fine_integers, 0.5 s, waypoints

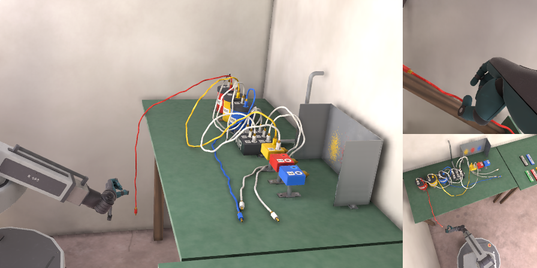R 453 436 443, 57 80 -16, -81 58 -1, 8, tips 17 28 104, 18 67 105, 7 36 87, -9 32 78, -19 33 70. Base. Camera 994 -1402 1518, -9 92 -38, 99 12 5
45292,43637,44251,-8221,15755,6866,844,1737,2815,10410,1791,6687,10516,657,3631,8691,-868,3178,7801,-1871,3283,7044,0,0,0

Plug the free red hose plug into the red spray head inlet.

45259,43647,39448,-8227,15752,6862,811,1744,2831,10448,1739,6738,10514,615,3626,8646,-903,3073,7761,-1822,3293,7152,-6,1,1
